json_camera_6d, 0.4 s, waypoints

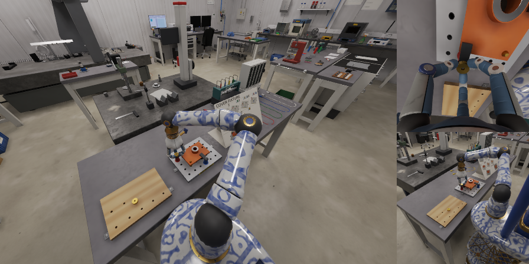R -125 125 753, 0 73 68, 36 64 -68, 21, tips 0 -19 146, 17 8 146, -16 10 146. Base. Camera 685, 0 -73 -68
{"arm": {"position": [-0.125, 0.125, 0.753], "rotation": [0.932, -0.251, 0.261, 0.362, 0.636, -0.681], "gripper": 0.021, "thumb": [0.000, -0.019, 0.146], "index": [0.017, 0.008, 0.146], "middle": [-0.016, 0.010, 0.146]}, "base": [0.000, 0.000, 0.000]}

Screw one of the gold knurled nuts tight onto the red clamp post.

{"arm": {"position": [-0.125, 0.125, 0.753], "rotation": [0.863, 0.342, -0.371, -0.505, 0.593, -0.627], "gripper": 0.004, "thumb": [0.000, 0.002, 0.134], "index": [-0.013, -0.006, 0.126], "middle": [0.011, -0.007, 0.126]}, "base": [0.000, 0.000, 0.000]}
